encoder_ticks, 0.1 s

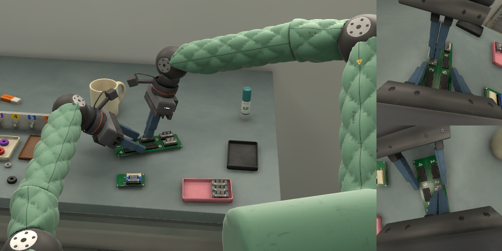R joints -36 130 19 92 138 -55 130, 817 -513 35, 16 26 -95, 84 -54 0, 1. L joints 87 -17 -81 37 132 -75 105, 822 -471 22, -44 -68 -59, -84 54 0, 59. Torso joints 454. Camera -159 525 947, 53 -66 -53, -77 -64 2
1634,3527,2265,3090,3614,1418,3524,1,3043,1860,1123,2473,3553,1192,3246,59,454

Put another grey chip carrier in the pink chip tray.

1639,3527,2266,3088,3616,1411,3525,0,3041,1858,1115,2473,3545,1194,3246,59,453
